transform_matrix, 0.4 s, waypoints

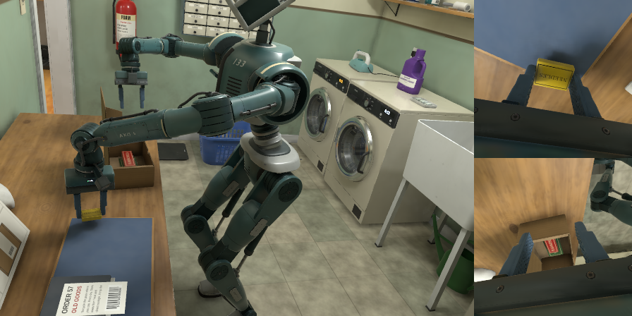R 408 -204 960, -1 33 -94, -100 -1 0, 60. L 573 281 851, 1 0 -100, 100 8 1, 47. Base. Camera 585 1139 1463, -38 -81 -45, -92 36 14
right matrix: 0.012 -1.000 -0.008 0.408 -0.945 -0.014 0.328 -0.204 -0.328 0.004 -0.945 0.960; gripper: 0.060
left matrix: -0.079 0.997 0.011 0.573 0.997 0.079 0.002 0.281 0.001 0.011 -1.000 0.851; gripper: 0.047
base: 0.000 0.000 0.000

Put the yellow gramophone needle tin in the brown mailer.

right matrix: 0.012 -1.000 -0.008 0.408 -0.945 -0.014 0.328 -0.204 -0.328 0.003 -0.945 0.960
left matrix: -0.052 0.999 0.007 0.541 0.999 0.052 -0.006 0.250 -0.006 0.006 -1.000 0.929; gripper: 0.043
